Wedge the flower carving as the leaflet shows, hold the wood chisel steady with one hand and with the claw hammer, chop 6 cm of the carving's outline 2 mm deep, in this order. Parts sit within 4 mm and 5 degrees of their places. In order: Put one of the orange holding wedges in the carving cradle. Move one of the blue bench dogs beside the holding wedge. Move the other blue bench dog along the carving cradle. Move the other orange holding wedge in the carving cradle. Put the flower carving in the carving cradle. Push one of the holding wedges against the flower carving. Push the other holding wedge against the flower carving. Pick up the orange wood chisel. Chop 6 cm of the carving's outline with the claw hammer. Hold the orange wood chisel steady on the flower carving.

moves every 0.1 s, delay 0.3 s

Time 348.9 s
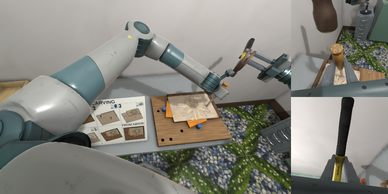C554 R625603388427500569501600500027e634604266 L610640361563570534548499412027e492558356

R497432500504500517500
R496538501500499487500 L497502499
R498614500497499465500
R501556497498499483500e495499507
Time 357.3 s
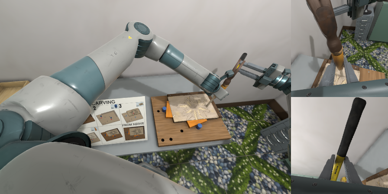C554 R627600387428496569493600498027e633604267 L610640361563570534548499412027e492558355

hold
hold
R498498500
hold
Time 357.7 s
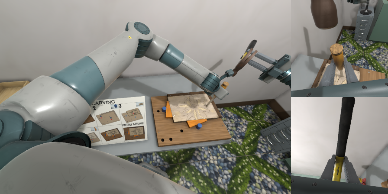C554 R627592387428490568488599501027e634603266 L610640361563570534548499412026e492558356

hold
R497486500500500505500
R497489500
R498553500497501484500
R500611497495500466500
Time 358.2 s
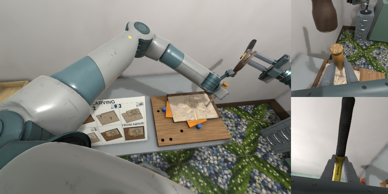C554 R627591387428489568486599501027e634603266 L610640361563570534548499412026e492558355

R502553495497500484500
R503445495501500518500e500498503
R499405496506500526500e500499502
R496433500505500516500e497498506
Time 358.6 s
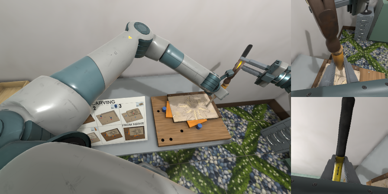C554 R627609388428504569502600497030e634603267 L610640361563570534548500412027e492558356

R495539500500499485500
R498614499497499463500 L497503499
R501556497498500482500
R503445495500500518500
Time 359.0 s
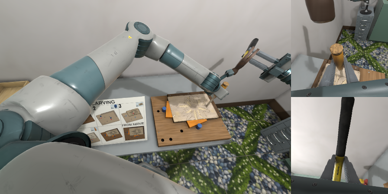C554 R627597388428495569494600501027e634604267 L610640361563570534548499412027e492558356

R498405496503499527500
R496432499504499517500
R495539500499499486500
R498615499497500464500
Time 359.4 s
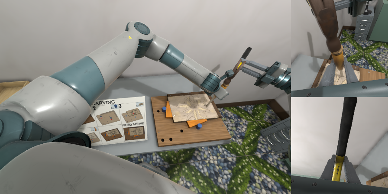C554 R628591387428490569487599501027e634604266 L610640361563570534548500412026e491558355

R501556497498500483500
R503447495500500517500e500499502
R498416495504499523500e500499502
R496443498504499514500
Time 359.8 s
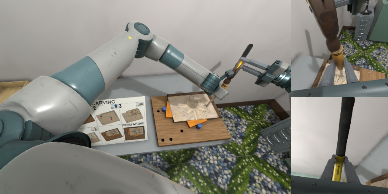C554 R628609388428504569503600498031e633603267 L610641361563570534548500412027e492558356

R494484500501499503500
hold
hold
R498498499499500502500
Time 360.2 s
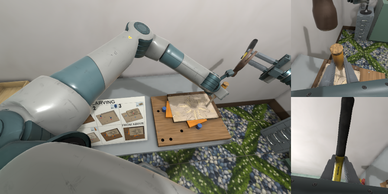C554 R627592387428491568488599502027e634604267 L610640361563570534548499412026e492558356

hold
hold
R499497498499500502500 L497500499
R500497496 L498498499500501501500
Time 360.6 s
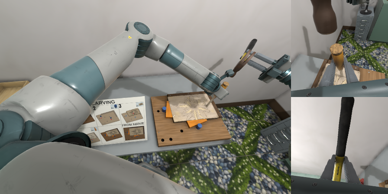C554 R627592387428491568489599502027e633604267 L610640361563570534548499412026e492558355

R501497493 L499494496500504501500e504490499
R502496490 L501491493500508501500
R501495490 L502490491500511501500
R500495492 L502491490499511501500
L500494493499508500500
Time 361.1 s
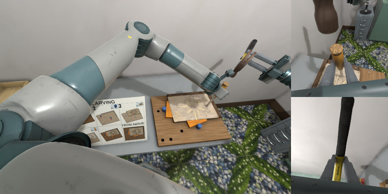C554 R627593386428490568488599501027e634604265 L610640360563570533546500411026e492555355

hold
L499498499500502500500
L499498499
hold
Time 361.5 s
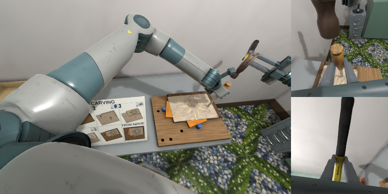C554 R628592384428490568488599501027e634605263 L611638358566571525536499407026e491552356

hold
hold
R498493499499500503500 L498502498500501499500
R498489499499500504500 L498506498
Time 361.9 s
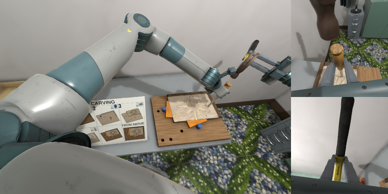C554 R628592384428490568488599501027e634605263 L611638358566571525536499407026e491551355

R497485499499500505500 L499509498
R497484499500500505500 L499509499
R497484499500500505500
R498497499500500501500
